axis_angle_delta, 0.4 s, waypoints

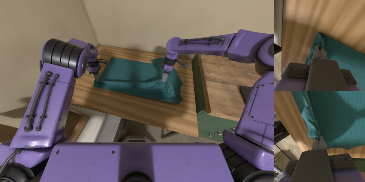R 509 -180 127, -25 7 -97, 90 -34 -25, 4. L 564 299 63, -25 7 -97, 97 -1 -25, 5. Base. Head 0 58. Camera 119 0 606, 53 0 -85, 0 -100 0

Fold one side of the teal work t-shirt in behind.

right position: -2.8 0.0 0.0; rotation: -0.17 0.90 -0.39 0.1; gripper: 0.6
left position: -2.8 0.0 0.0; rotation: 0.46 0.81 0.36 0.1; gripper: 0.7
base: 2.4 0.0 0.1
